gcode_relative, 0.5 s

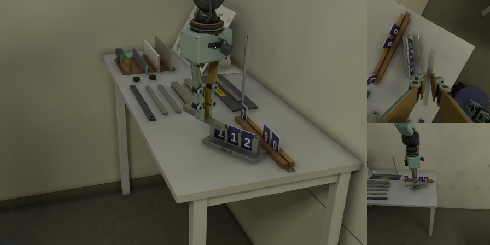R 791 -251 931, -1 0 -100, -94 -34 1, 15. Camera 360 -1390 1485, 28 86 -44, 95 -31 0

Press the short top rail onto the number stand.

G91 G1 X80.4 Y-17.5 Z-11.8 A0.0 B0.1 C9.3 S0.0
